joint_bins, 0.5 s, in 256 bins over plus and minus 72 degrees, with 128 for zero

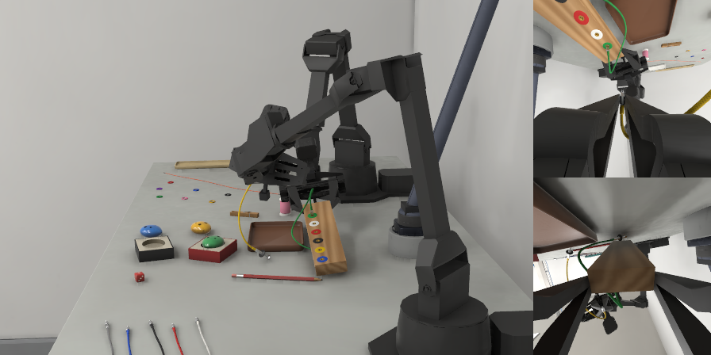R joints 52 16 149 138 68 -162, 190 -98 75, -1 98 -17, -99 1 14, 60. L joints 43 13 108 83 63 -125, 266 32 182, -36 -87 -33, 90 -42 14, 6. Camera 333 1450 527, -2 -97 -24, -100 3 -2

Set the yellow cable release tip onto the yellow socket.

128 128 128 128 128 128 214 125 131 160 133 127 105 5
